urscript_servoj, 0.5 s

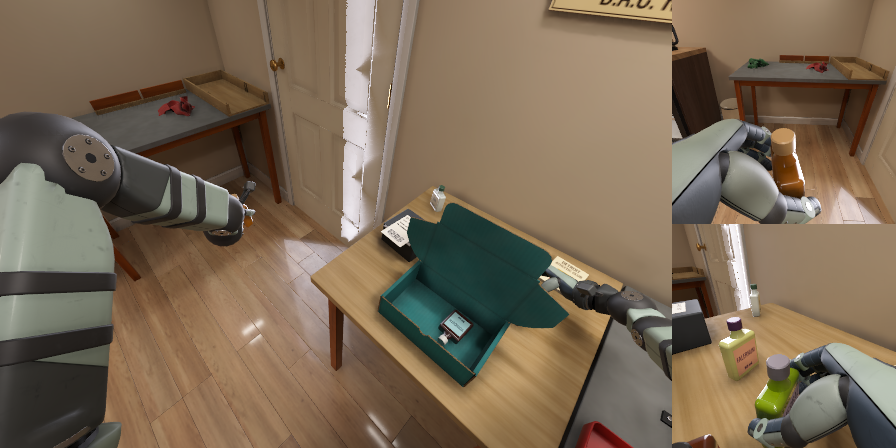R joints 76 58 57 48 -19 -42 -23, 596 -412 50, 11 76 -64, 99 -15 0, 53, tips 13 10 105, 18 79 107, 3 71 105, -11 72 102. L joints 131 14 10 103 35 29 79, 634 315 188, 73 -20 -65, -27 -96 -1, 49, tips 13 -8 104, 16 -69 105, 4 -71 106, -10 -71 102. Torso joints 717. Base. Head 7 45. Camera 136 9 663, 70 9 -71, 12 -99 0
servoj([1.3312, 1.0056, 0.9871, 0.8293, -0.3379, -0.7302, -0.4002]) # right
rq_move(88) # right
set_thumb([0.013, 0.010, 0.105]) # right
set_index([0.018, 0.079, 0.107]) # right
set_middle([0.003, 0.071, 0.105]) # right
set_ring([-0.011, 0.072, 0.102]) # right
servoj([2.2916, 0.2361, 0.1755, 1.7996, 0.6115, 0.5126, 1.3864]) # left
rq_move(98) # left
set_thumb([0.013, -0.008, 0.104]) # left
set_index([0.016, -0.069, 0.105]) # left
set_middle([0.004, -0.071, 0.106]) # left
set_ring([-0.010, -0.071, 0.102]) # left
set_torso([0.717])
set_base([0.000, 0.000, 0.0000])
set_head([0.1220, 0.7799])

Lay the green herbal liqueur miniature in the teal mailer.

servoj([1.4315, 1.0432, 0.9271, 0.9077, -0.3016, -0.7147, -0.4138]) # right
rq_move(138) # right
set_thumb([0.013, 0.021, 0.104]) # right
set_index([0.018, 0.077, 0.107]) # right
set_middle([0.003, 0.061, 0.104]) # right
set_ring([-0.011, 0.071, 0.102]) # right
servoj([2.2940, 0.2371, 0.1750, 1.8027, 0.6116, 0.5138, 1.3866]) # left
rq_move(145) # left
set_thumb([0.014, -0.022, 0.103]) # left
set_index([0.017, -0.060, 0.104]) # left
set_middle([0.004, -0.066, 0.105]) # left
set_ring([-0.011, -0.070, 0.102]) # left
set_base([0.000, 0.000, 0.0001])
